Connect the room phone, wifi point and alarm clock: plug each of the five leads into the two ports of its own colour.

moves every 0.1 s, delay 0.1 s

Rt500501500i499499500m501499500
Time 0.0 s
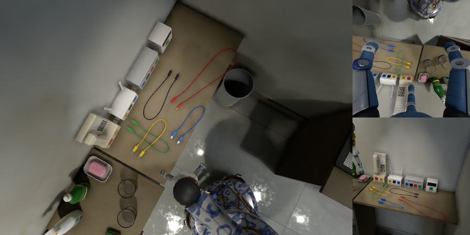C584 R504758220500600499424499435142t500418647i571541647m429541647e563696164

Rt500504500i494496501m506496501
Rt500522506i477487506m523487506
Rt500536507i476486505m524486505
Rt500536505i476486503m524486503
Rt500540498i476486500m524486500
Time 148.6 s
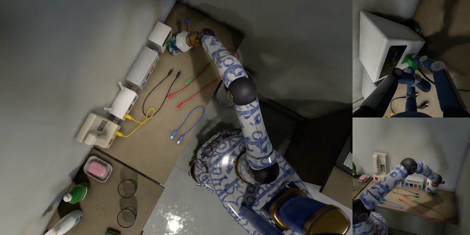C584 R489828374441578520568562460022t500529602i514505646m488506646e552737297

R492501499504504494500
R492501499505505496500
R492501499504505499500
R494502500501502504500
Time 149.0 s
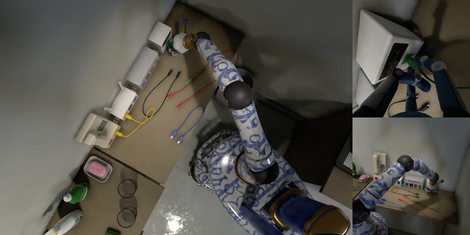C584 R489828373448581527570559460023t500529602i514506647m488507646e548734293

R495502501498499507500
R495502503496495506500
R495501503496494503500
R494501502498496500500
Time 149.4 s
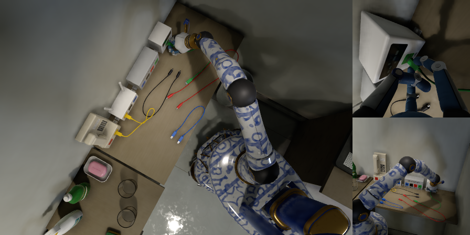C584 R489828374442578523567562459023t500529602i514506647m488507646e551735295

R493501501500499498500
R493501501501501498500
R493501500502502500500
hold
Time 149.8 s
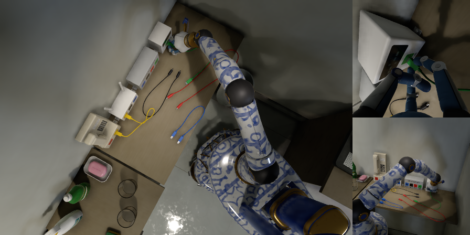C584 R489828374444580522569560460023t500529602i514506647m487507647e550736295

hold
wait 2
R497501500
R500501500
hold
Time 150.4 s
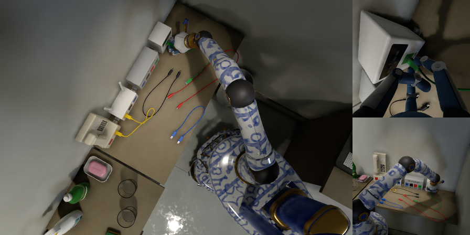C584 R489828373444579524569560459023t500529602i514506647m487507647e550735295

hold
R498500500
hold
hold
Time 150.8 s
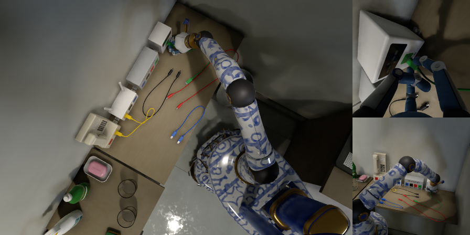C584 R489828373444579524569561460022t500529602i513505646m487505646e551735295

R497500501
R496500501
hold
hold
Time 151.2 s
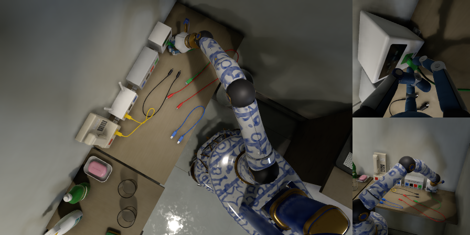C584 R489828374444579524569561460022t500529602i513504646m487505646e551735295

Ri503502500m499504500
Ri504503500m499507500
Ri505503499m499508500
hold
R500499500i499499499m500499500
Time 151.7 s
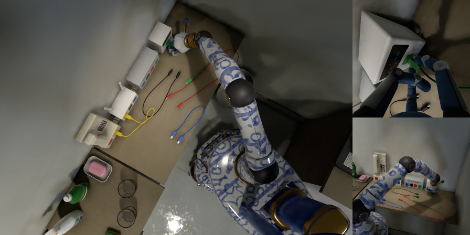C584 R488828374444579524569561460028t500529602i517507646m486512647e550735295

Ri497499500m501496500
Ri496499501m501495500
Ri497500501
Ri498501501
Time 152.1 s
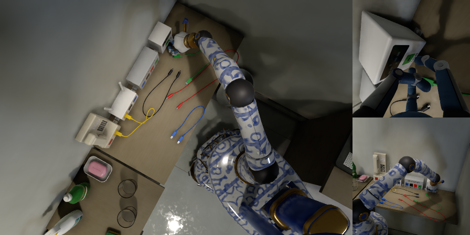C584 R488828374444579524568561460026t500529602i516507646m486510647e550735295

Rm500499500
hold
Ri499500500
R500498499
R500489497500503500500
R499480493501508501500
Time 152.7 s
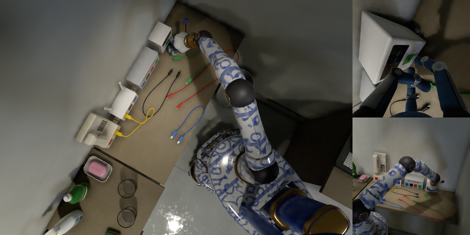C584 R488828374444579524568561460024t500529602i514508647m486508647e550735295

R496481485502517501500e498471477
R495487477502526501500
R494493473503531501500
R495496472503532501500
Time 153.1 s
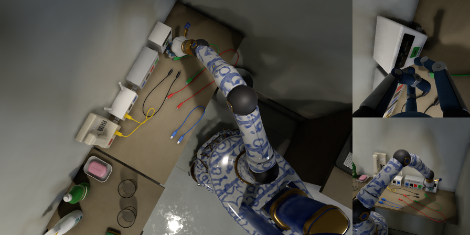C584 R487821368450578538556563446024t500529602i513508647m487508647e549724286

R496498475502528500500
R497501479502525499500
R496501480502524499500
R495500480503525499500
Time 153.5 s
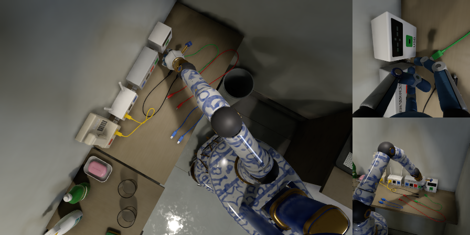C584 R486821358470576558529565430024t500529602i513508647m487508647e532720266

R494497479504525499500
R492496478504527499500
R492497475504530498500
R491500473504532497500
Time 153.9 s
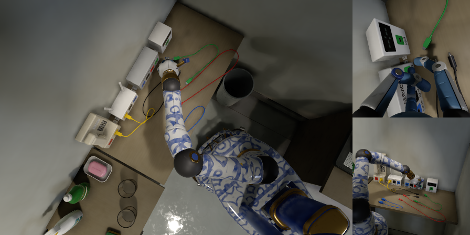C584 R485820349494574567501567426024t500529602i513508647m487508647e504743234

R492503473504533497500
R493507474503533496500
R493510473503532496500
R496508480503524497500
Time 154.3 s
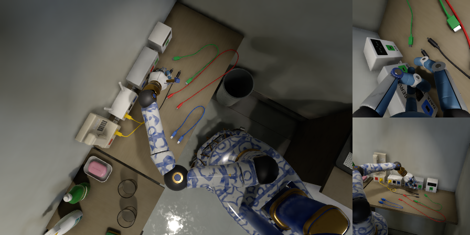C584 R483821339524571566473570434024t500529602i513508647m487508647e497773222

R499504491501512498500
hold
hold
Ri503502500m498501500
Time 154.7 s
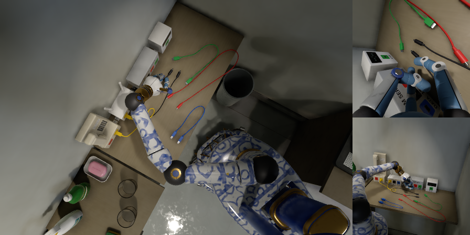C584 R482823332544568559459573446024t500529602i513508647m487508647e496779226

Ri505503500m495503500
hold
hold
hold
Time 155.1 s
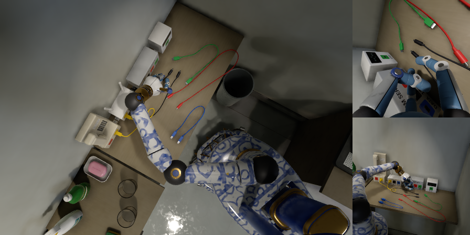C584 R482823332544568558459573446030t500529602i517510647m483510646e496779226

hold
hold
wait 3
R507507510497498502500
R514514520494496504500
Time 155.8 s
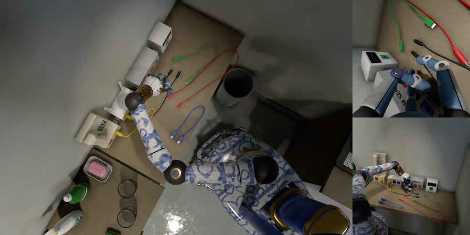C584 R482824332544569558459573445032t500529602i518510647m482511647e496779226

R516517523494496505500
R513517519495497504500
R508517512496498503500
R504516506
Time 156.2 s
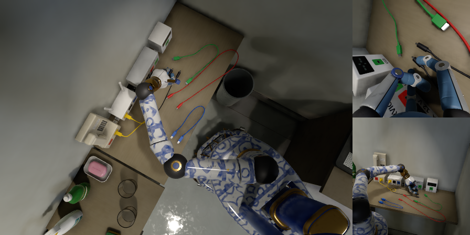C584 R488832341537576554458565437032t500529602i518510647m482511647e496777232

R501513501
R500510500
R500505500
hold
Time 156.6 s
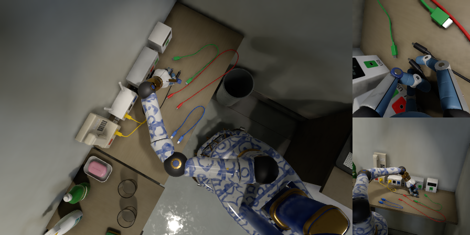C584 R488837342536577553457564437030t500529602i518509646m482509646e496779234

Ri500504501m500503502
R501502501i500506501m500505502
Ri490500501m510498501
Ri483494496m516494496
Ri485495495m516495495
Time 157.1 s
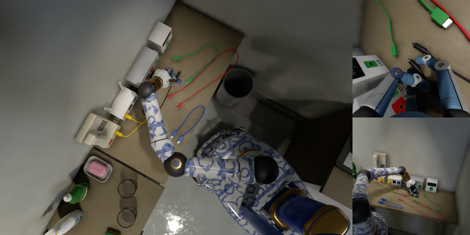C584 R488837342536577554457564437030t500529602i518509646m482509646e496779234

Ri493500498m510500497
Ri494502498m510502497
Ri494503498m509502497
Rm509502497
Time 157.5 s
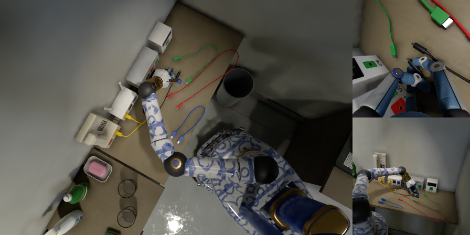C584 R488837342536577553457564436020t500529602i512505646m489505647e496779234

hold
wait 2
Ri483492491m515492491
Ri482491490m516492490
hold
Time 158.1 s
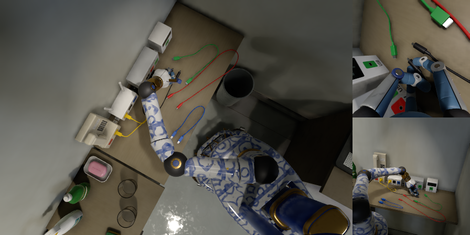C584 R488837342536577553457564436019t500529602i511504646m489503646e496779234

Ri484497492m516498491
Ri485499493m516500492
hold
hold
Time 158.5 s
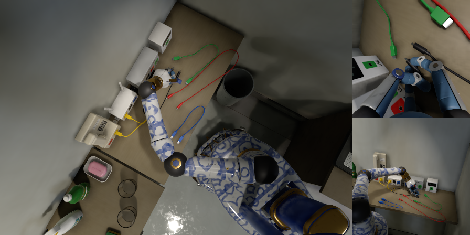C584 R488837342536577553457564436018t500529602i511501645m489500645e496779234

hold
hold
R500487497500498500500
R500475491500494500500
R499471478499486500500
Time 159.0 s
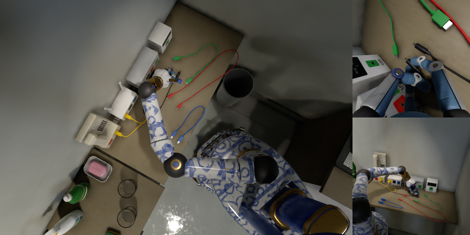C584 R488833341534577554459564435018t500529602i511501645m489501645e496778233

R498472467499478500500
R496477461500473500500
R494483461499472500500
R490489463499472499500
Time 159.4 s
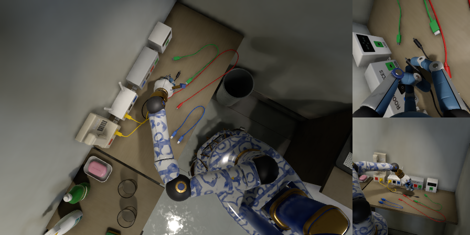C584 R486823327513577562483564425018t500529602i511501645m489501645e499762214

R487494464499472499500
R485497465499471499500e530443491
R483499467499471499500e534437508
R481502468499471499500e536436526
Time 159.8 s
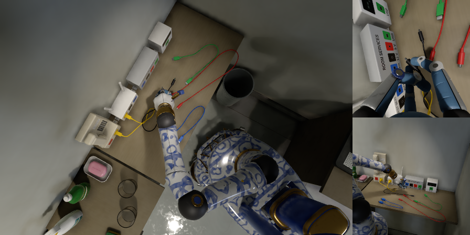C584 R480820311487578561517563424018t500529602i511501645m489501645e510739203

R479504469499471499500e539437549
R479505473499473500500
R477504477499475500500
R473504479499475500500
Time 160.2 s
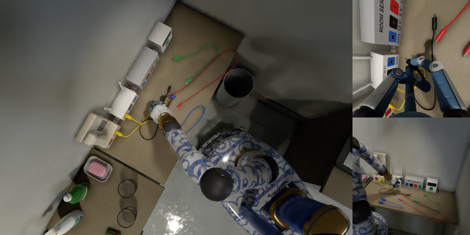C584 R470822298465579551547562437018t500529602i511501645m489501645e526714223

R466509479499473500500
R466512486499477501500
R472515496499486500500
R482513502498493500500
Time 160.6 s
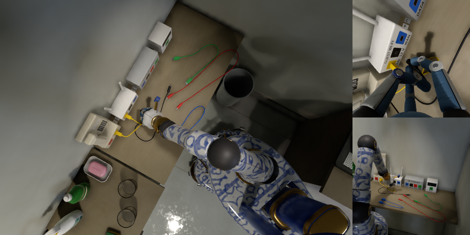C584 R456826290450579537566562456018t500529602i511501645m489501645e532711245

R493508502
hold
hold
hold
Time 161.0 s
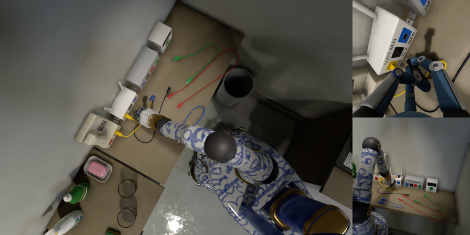C584 R453829291449579533567561458018t500529602i511501645m489501645e530714250

hold
R494500503501500501500
R489500505
R489500505500500501500
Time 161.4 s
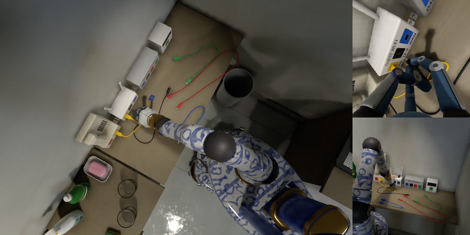C584 R451829292448579534567562459018t500529602i511501645m489501645e529714251

R492499504
R493499504
R494500503
R495500503
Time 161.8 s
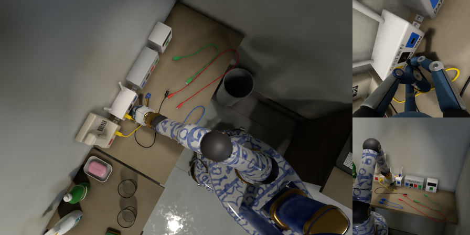C584 R448829293448578534566562458018t500529602i511501645m489501645e527716251

R496499503
R497499502
hold
hold
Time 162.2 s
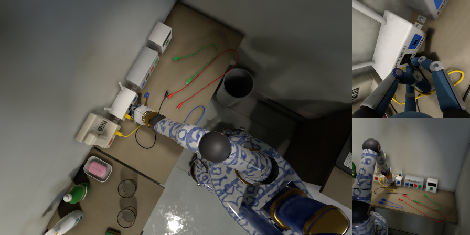C584 R446829294448578534567562459018t500529602i511502646m489502645e526717250

R498499502500496499500
R498499503499492498500
R498499504499494498500
R498499503499497498500
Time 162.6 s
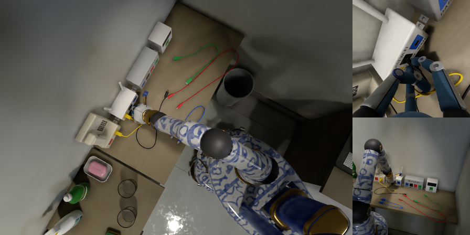C584 R446829294447580529571560463018t500529602i511503646m490503645e527717253

R497500500499503498500
R497500499499509498500
R496500498500511499500
R497499499501511501500
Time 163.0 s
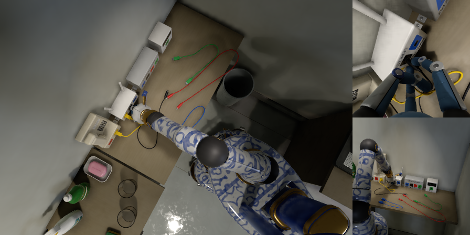C584 R446829294452582531570557457018t500529602i511503646m490503645e524718247

R498500500501505502500
R499501501502498502500
R499501503501492501500
R499500504500489500500
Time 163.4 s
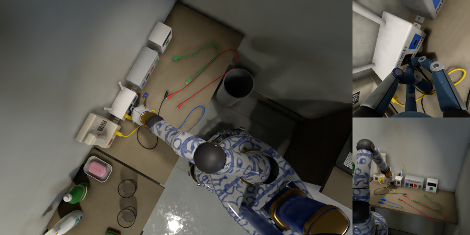C584 R446829294451580534567560456018t500529602i512503646m490503645e522719242

hold
R498499502499499499500
R497499500500502499500
R498500500500504501500
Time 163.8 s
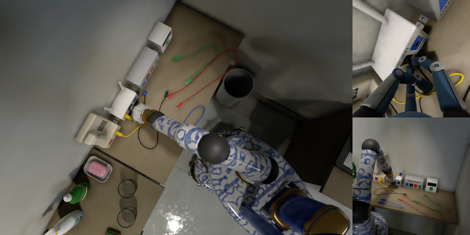C584 R446829294450581530571558460019t500529602i511504646m490504645e525718249

R498500500500503501500
hold
hold
hold
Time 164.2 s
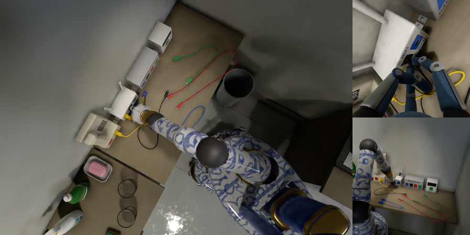C584 R446829294451581532569559458019t500529602i511504646m490504645e524718246

R499500501
R499500500
hold
hold
Ri508505499m490506499
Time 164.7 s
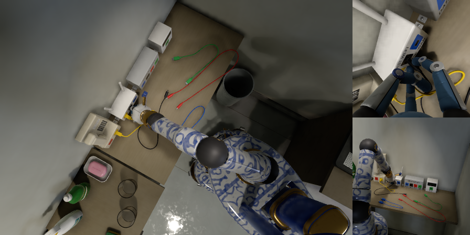C584 R446829294451581532569559458019t500529602i511504646m490503645e524718246

Ri510506499
Ri510506498m490506498
Ri506503500m487505499
Ri499499501m489503501
